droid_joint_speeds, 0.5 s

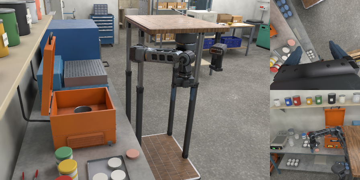R joints 78 98 -79 112 102 -97 47, 734 -209 335, -1 0 -100, 20 98 0, 94. Torso joints 428. Camera 1756 -760 883, -88 24 -41, 26 97 2

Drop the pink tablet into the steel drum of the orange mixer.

[0.14, -0.16, -0.20, -0.39, -0.27, 0.09, -0.38, 0.00, 0.002]
